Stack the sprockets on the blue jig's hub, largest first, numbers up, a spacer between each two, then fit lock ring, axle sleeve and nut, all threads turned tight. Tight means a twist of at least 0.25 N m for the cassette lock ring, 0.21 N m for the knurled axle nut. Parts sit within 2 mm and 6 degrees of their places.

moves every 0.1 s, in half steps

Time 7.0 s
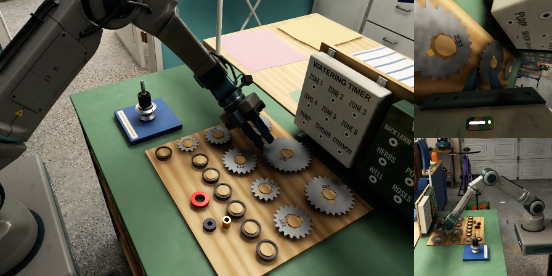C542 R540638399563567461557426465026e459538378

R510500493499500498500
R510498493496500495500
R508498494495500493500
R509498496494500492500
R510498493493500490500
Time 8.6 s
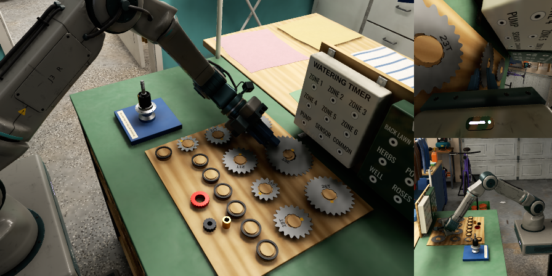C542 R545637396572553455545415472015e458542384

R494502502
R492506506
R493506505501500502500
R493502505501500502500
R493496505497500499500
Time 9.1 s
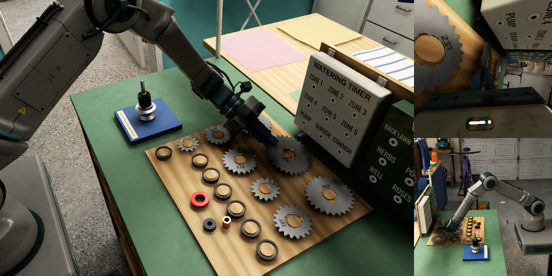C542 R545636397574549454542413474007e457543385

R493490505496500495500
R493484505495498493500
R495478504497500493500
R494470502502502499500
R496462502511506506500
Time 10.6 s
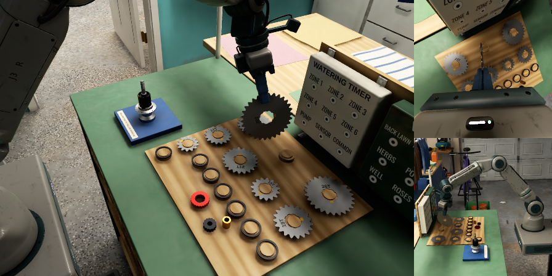C542 R533604400526595485502484401001e454521357

R449468513542570512500
R445470515538572512500
R444470515530576515500
R441472519525576518500
R438474524520576522500
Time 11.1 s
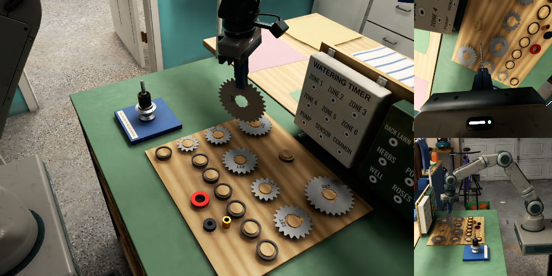C542 R519597404511599502442508419001e448514351

R434476524517576525500
R436478523513576529500
R434478524510574533500
R437480525508572538500
R436484523508570544500
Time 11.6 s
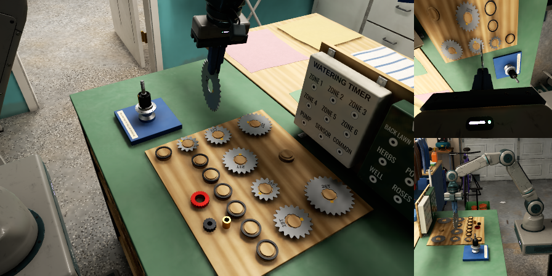C542 R503591411487598514404492472001e443512351

R437488520508566549500
R439492520508562553500
R438496518511560556500
R437500516514558557500
R436504512517554560500
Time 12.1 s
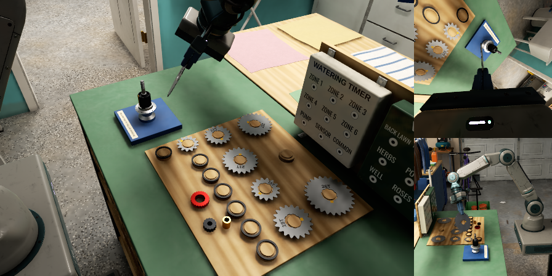C542 R487590416457582538417448519001e444512348

R437508511520550563500
R439516511525548563500e509500481
R439522509528546562500
R436530508533544562500
R440538506534540559500
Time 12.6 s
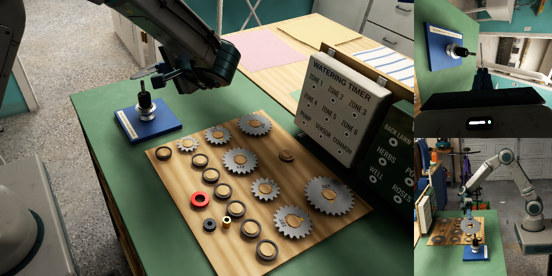C542 R471596419446540574467409525001e447512343

R450544506535534550500
R460544504530526539500
R475540502519516524500
R487530501510508513500
R494516501
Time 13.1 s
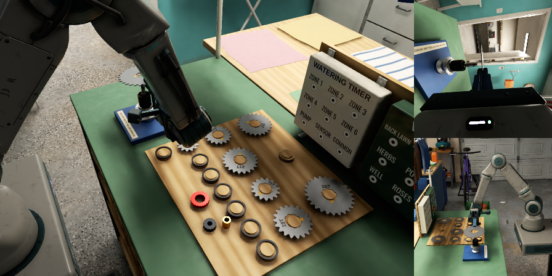C542 R464605420453512587495401511001e460520343

R497506499503500501500
hold
hold
hold
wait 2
R499512498499496503500
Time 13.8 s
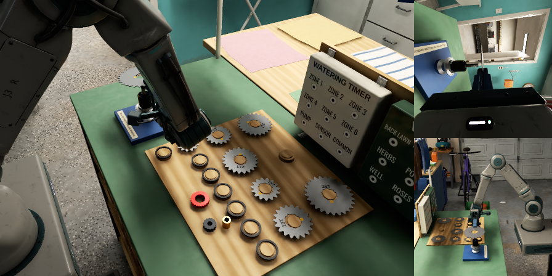C542 R464605420453511587495401510001e461521343

R498528496497492503500
R501546497499492503500
R500554500
R500548500
R498532501
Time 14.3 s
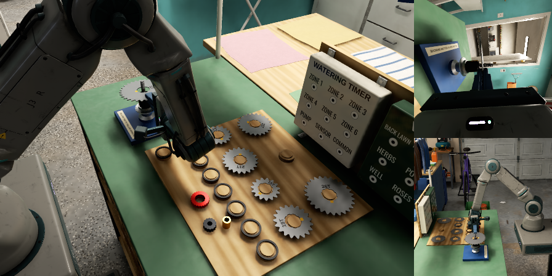C542 R464617420449512585496401511001e469529345

R498514501
R500504500
hold
hold
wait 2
R500502500
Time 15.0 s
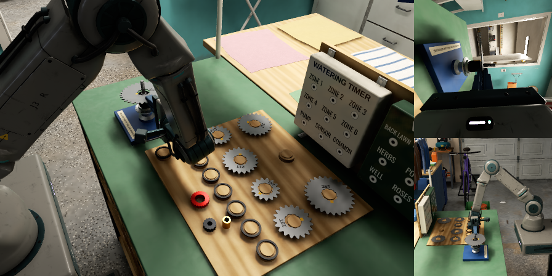C542 R464618420449512585495401511001e470530346

R500504500
R500506500
R500504500
R499502498
hold
R501500497
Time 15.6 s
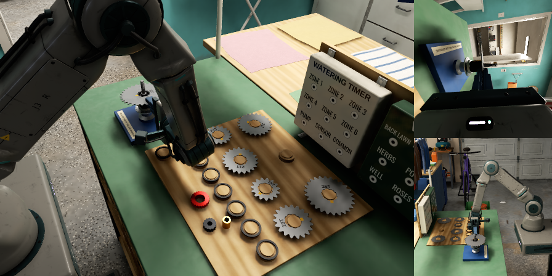C542 R464619419449512585495401511001e471531346

R501500497
R501504497503500501500
R499506498505500502500
R499508498505500502500
R500508500
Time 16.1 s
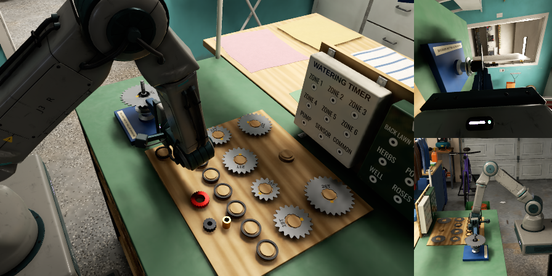C542 R464620419449509585496400509001e473533346

R500510500
R500512500
R500512500
R500512500
R500512500
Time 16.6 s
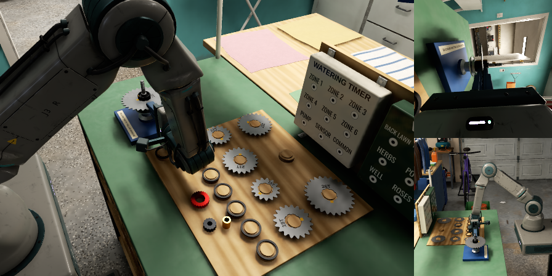C542 R464623419449509585496400508001e475536346

R500512500
R500510500
R500510500
R500512500
R500512500
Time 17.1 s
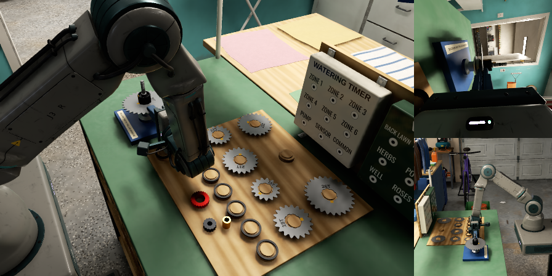C542 R464626419449509585496400508001e477538347

hold
hold
hold
R500500500500500500521
hold
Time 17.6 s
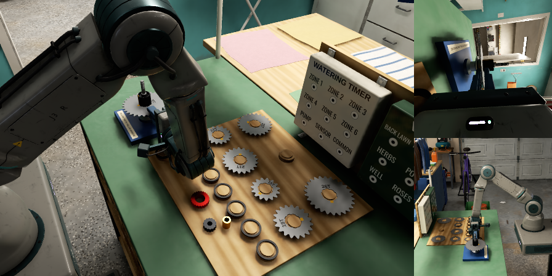C542 R464627419449509585496400508021e477539347

hold
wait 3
R503498492
R512496477
R523492462498498501500
R528488453496494500500
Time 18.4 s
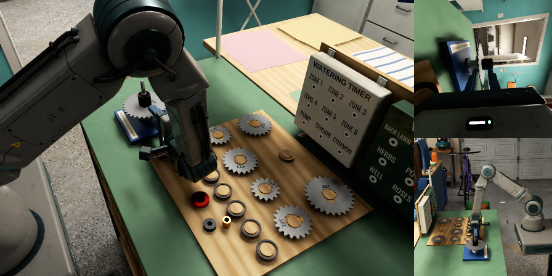C542 R466626415448509585497400509022e477538345

R523480453484482494500
R514468457467466488500
R506464463452452479529
R501468467446448471500
R500476470445448463500
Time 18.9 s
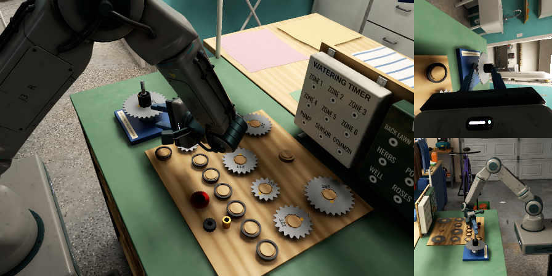C542 R469619405430539560478409534051e465525347

R502482469448450455500
R505488470452454444500
R509492470458458437500
R511498474467460432500
R511506476478462427500
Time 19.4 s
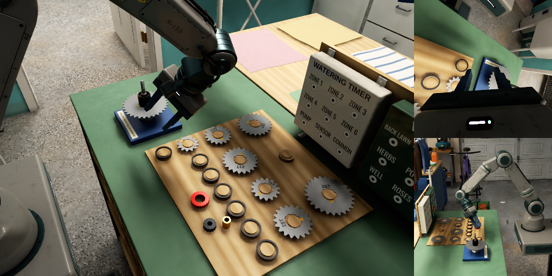C542 R471616397448585510427449546051e444513353

R511520480488464425500
R511536485495466428500
R509558490502472443500
R507578495504480464500
R503578497505490481500
